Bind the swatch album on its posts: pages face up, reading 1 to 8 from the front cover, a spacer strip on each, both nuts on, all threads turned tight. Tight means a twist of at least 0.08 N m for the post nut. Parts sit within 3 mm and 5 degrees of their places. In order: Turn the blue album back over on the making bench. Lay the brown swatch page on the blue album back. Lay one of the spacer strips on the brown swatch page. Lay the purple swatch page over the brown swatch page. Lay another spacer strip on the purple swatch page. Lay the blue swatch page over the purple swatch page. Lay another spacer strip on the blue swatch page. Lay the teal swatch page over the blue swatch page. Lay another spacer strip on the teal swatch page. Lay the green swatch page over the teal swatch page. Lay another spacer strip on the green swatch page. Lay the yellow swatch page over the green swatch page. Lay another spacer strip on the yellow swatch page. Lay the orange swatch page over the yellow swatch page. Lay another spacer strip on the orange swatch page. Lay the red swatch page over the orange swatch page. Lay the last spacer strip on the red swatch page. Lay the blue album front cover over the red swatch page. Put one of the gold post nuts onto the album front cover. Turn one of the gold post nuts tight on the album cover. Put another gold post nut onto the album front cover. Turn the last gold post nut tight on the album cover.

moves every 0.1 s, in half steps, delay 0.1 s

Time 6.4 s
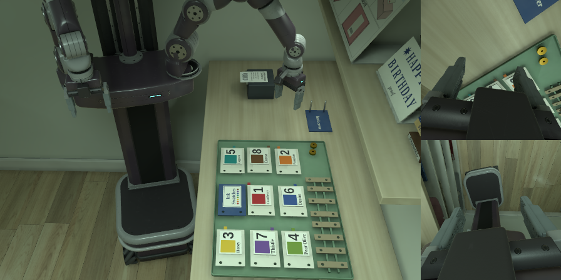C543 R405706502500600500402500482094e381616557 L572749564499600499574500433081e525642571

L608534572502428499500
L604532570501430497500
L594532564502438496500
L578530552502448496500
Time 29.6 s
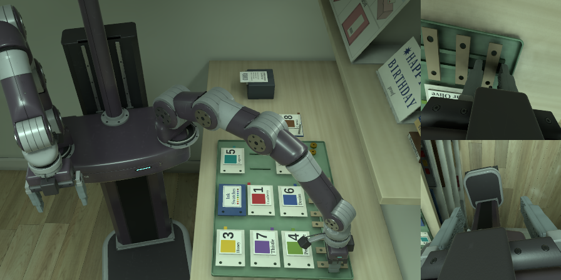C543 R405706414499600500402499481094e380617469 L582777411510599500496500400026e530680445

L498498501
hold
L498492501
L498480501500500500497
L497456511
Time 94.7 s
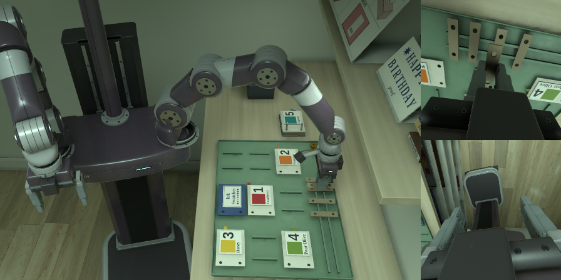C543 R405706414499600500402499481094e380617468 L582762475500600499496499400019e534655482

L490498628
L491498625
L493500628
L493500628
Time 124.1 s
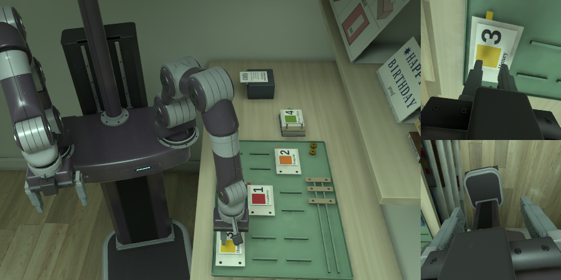C543 R405706414499600500402499481094e380617469 L509768424500600500600500496028e497646445

hold
hold
L500508500500500500540
L499516498500500500540
L499522498499500498540
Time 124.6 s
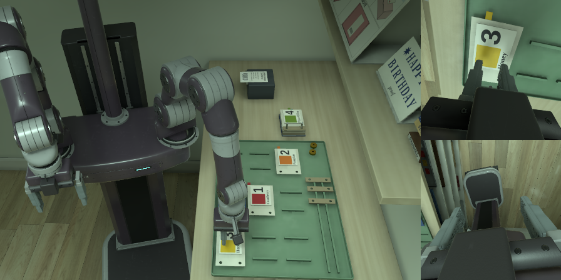C543 R405706414499600500402499481094e380617469 L509770424500600500600500496046e497647444

L497524499499500498513
L498524501500500500500
L499520503
L498514501
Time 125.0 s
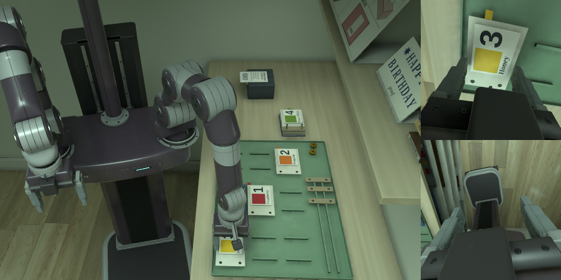C543 R405706414499600500402499481094e380617469 L509775424500600500600500496074e498652441

L498510501
hold
hold
hold
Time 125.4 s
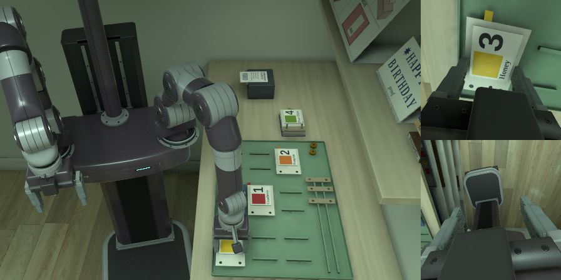C543 R405706414499600500402499481094e380617469 L509777424500600500600500496074e499653441

L499498503500500500488
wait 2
L498498501
L498496501500500500497
L498486501
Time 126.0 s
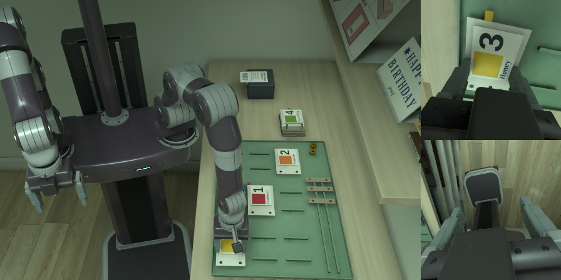C543 R405706414499600500402499481094e380617469 L509777424500600500600500496065e499653441

L500472504
L504446516
L511424531
L523428561
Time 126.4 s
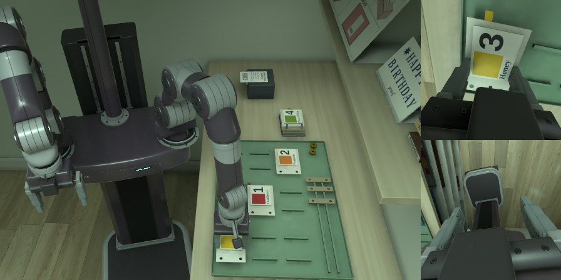C543 R405706413499600500402499481094e380617469 L510769426500600500600500496065e497643448

L533444587
L542470605
L545490615
L547498618
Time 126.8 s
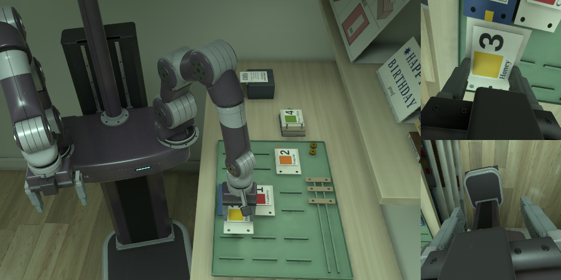C543 R405706414499600500402500481094e380617469 L518759446500600499600500496065e502636464

L546500617
L546500617
L546498621
L547498618
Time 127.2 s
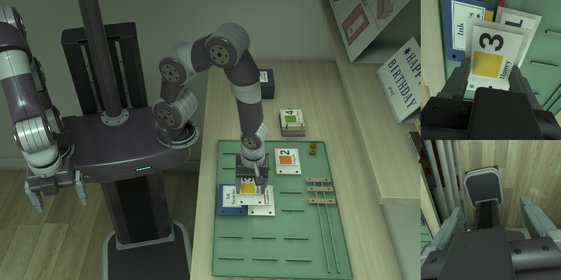C543 R405706414499600500402500481094e380617469 L528759471500600499600500496065e509635481

L547498618502498499500
L547498618
L548500620
L547500618
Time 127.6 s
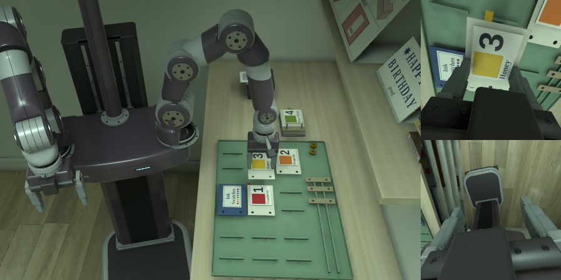C543 R405706414499600500402500481094e380617469 L537759494500600499600500497065e513636494

L547500618
L550498619
L548498620
L548500620
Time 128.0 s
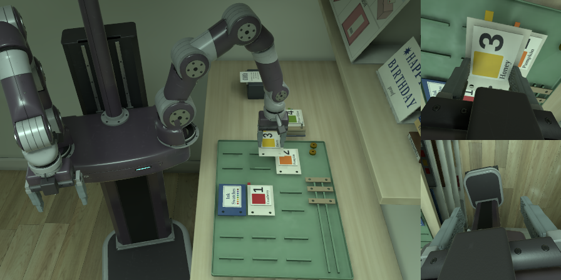C543 R405706414499600500402500481094e380617469 L548759520500600499600500497065e517640509

L548500620
L549498617
L546498612
L540500602
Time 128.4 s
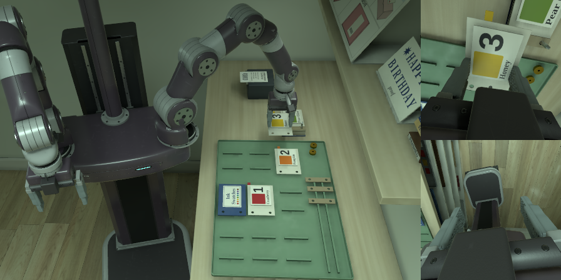C543 R405706414499600500402500481094e380617469 L560759549500600500600500497065e522650526

L534504584
L522512554
L509516527
L503510510
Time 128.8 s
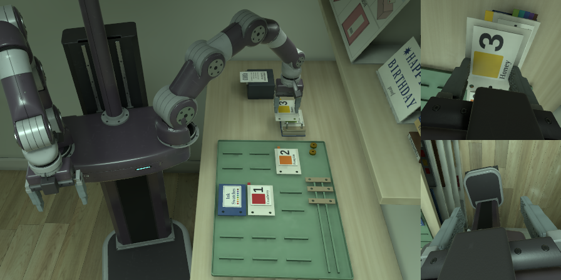C543 R405706414499600500402499481094e380617469 L566761565500600500600500497065e524658533

hold
L499500498501498497500
hold
hold
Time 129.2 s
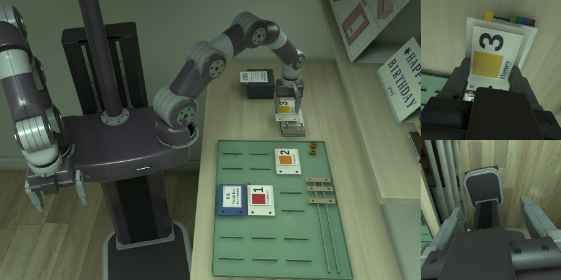C543 R405706414499600500402499481094e380617469 L566762565501600501600499497065e524658533

hold
hold
hold
L498496497
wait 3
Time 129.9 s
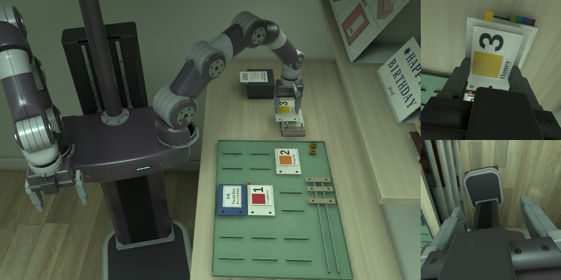C543 R405706414499600500402499481094e380617469 L566762565501600501600499498065e524658533

L512500498
L526502497501502502500
L531504498
L527504499
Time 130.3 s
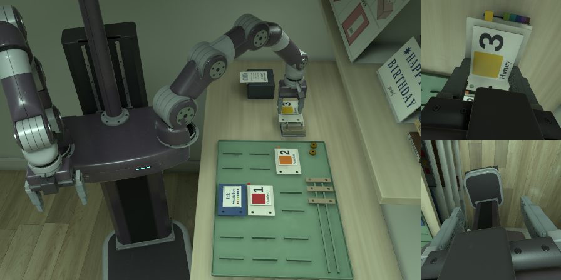C543 R405706414499600500402499481094e380617469 L571763565500600501600500497065e527661533

L517502497
L505502497500500500500
L502504499
L500508500
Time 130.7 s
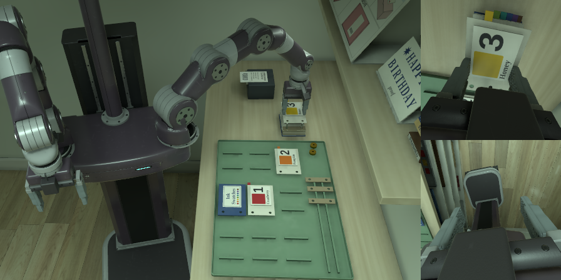C543 R405706414499600500402499481094e380617469 L573764565500600501600501497065e529664533

L499514498
L497520499
L497526499
L499528498
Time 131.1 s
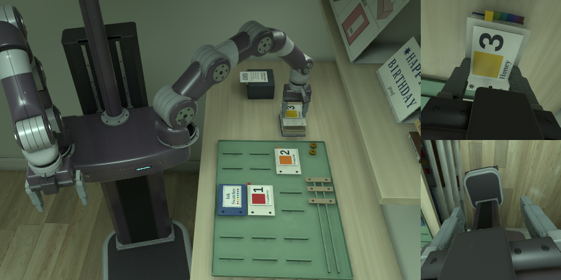C543 R405706414499600500402499481094e380617469 L573768565500600501600501497065e529666533

L499520498
L497510499
L497502499
hold
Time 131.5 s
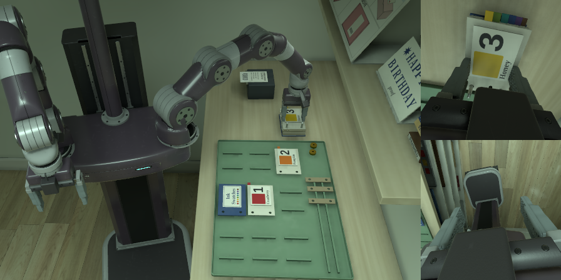C543 R405706414499600500402499481094e380617469 L573772565500600501600500497065e530669534

L499498498
hold
L499498498500500500509
hold
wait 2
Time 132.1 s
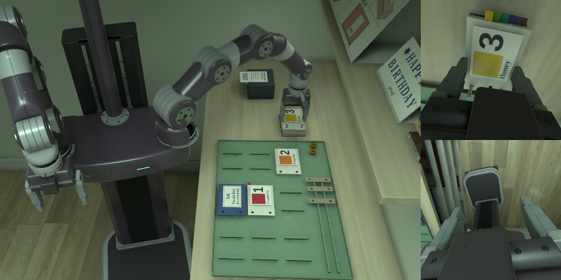C543 R405706414499600500402499481094e380617469 L573772565500600501600500497074e530669534

L497496499
L497484499
L498470497
L500450491500502500500
L501442481500508500500
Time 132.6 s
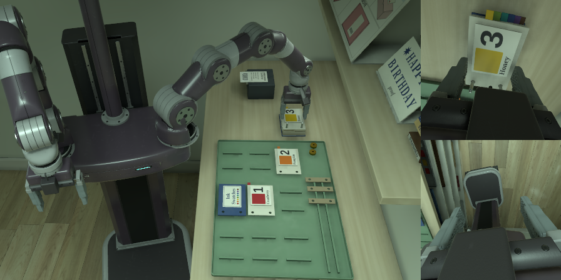C543 R405706414499600500402499481094e380617469 L573768565500600501600500497074e530667533

L505458451500524500500
L506482418500538500500
L509496391500550500500
L512498376500558500500
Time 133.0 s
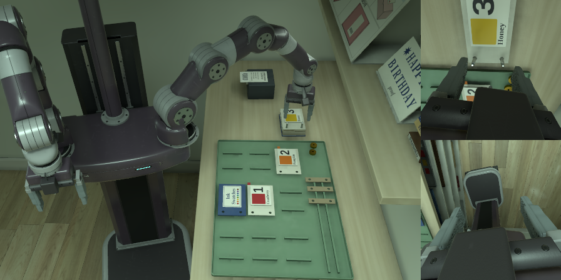C543 R405706414499600500402499481094e380617469 L575761548500600501595500470074e529657523

L512498367498562501500
L512498367498562501500
L513498369497562499500
L513498369497562499500
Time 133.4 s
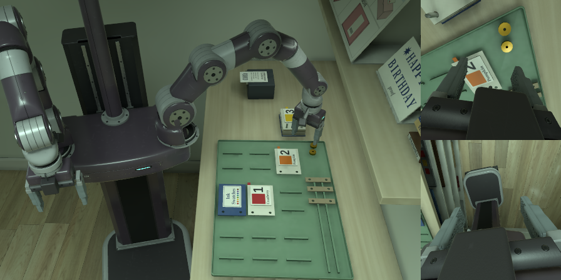C543 R405706414499600500402499481094e380617469 L579761519500600501571501430074e532653507

L513502369498562501500
L513508369498562501500
L513516370497560499500
L513524370497560499500
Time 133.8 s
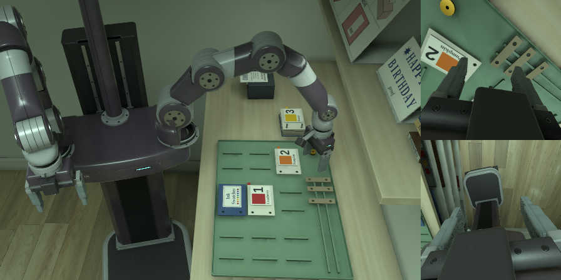C543 R405706414499600500402499481094e380617469 L582763490501600501531501405074e534654490

L512526383498554501500
L510526400498548501500
L507518436497530499500
L503510468497514499500
